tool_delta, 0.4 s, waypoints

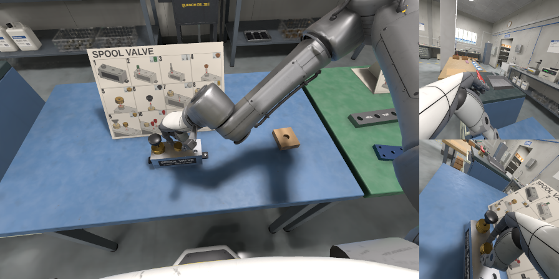R -100 497 339, 0 100 0, -89 0 46, 14, tips 15 28 135, 16 69 136, 7 47 80, -11 43 72. L -545 248 232, -14 66 74, 98 17 3, 104, tips 9 10 133, 25 -112 135, 6 -113 135, -11 -113 131. Base. Head -6 54. Camera 578, 0 81 59, 100 0 0

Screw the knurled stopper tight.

R500500500500500523486t502518495i503485495m500500494r500500495 L500501500500500500500 B501501500 E501500
